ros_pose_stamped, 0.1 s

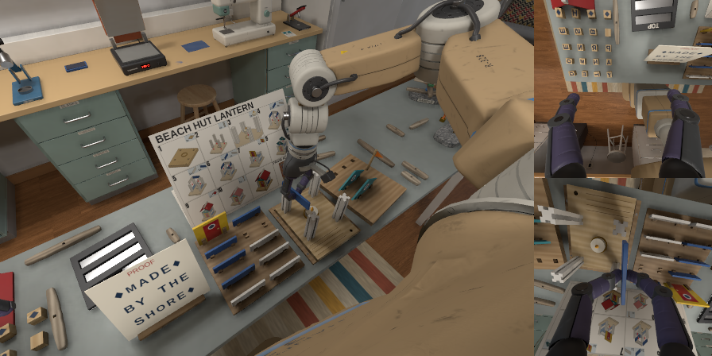R 352 -358 165, 1 0 -100, -6 100 -1, 0, tips 0 -8 145, 0 9 146. L 345 222 344, 0 0 -100, 0 -100 0, 126, tips 0 75 146, 0 -74 147. Base. Head -38 48. Camera 78 -49 678, 52 -41 -75, -62 -79 0
right_pose: {position: {x: 0.3519, y: -0.3580, z: 0.1646}, orientation: {x: -0.028, y: 1.000, z: -0.002, w: 0.003}}
right_gripper: {position: 0.0001}
right_thumb: {thumb_x: 0.0000, thumb_y: -0.0076, thumb_z: 0.1454}
right_index: {index_x: 0.0000, index_y: 0.0091, index_z: 0.1459}
left_pose: {position: {x: 0.3452, y: 0.2218, z: 0.3445}, orientation: {x: -1.000, y: 0.000, z: -0.001, w: 0.001}}
left_gripper: {position: 0.1261}
left_thumb: {thumb_x: 0.0000, thumb_y: 0.0745, thumb_z: 0.1460}
left_index: {index_x: 0.0000, index_y: -0.0740, index_z: 0.1466}
base: {forward: 0.0000, left: 0.0000, turn_left: 0.000}
head: {pan: -0.665, tilt: 0.840}

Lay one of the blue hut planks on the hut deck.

right_pose: {position: {x: 0.3453, y: -0.3714, z: 0.1552}, orientation: {x: 0.033, y: 0.999, z: -0.002, w: 0.003}}
right_thumb: {thumb_x: 0.0000, thumb_y: 0.0080, thumb_z: 0.1374}
right_index: {index_x: 0.0000, index_y: -0.0148, index_z: 0.1329}
left_pose: {position: {x: 0.3454, y: 0.2220, z: 0.3445}, orientation: {x: -1.000, y: 0.000, z: -0.002, w: 0.001}}
base: {forward: -0.0001, left: 0.0002, turn_left: 0.000}
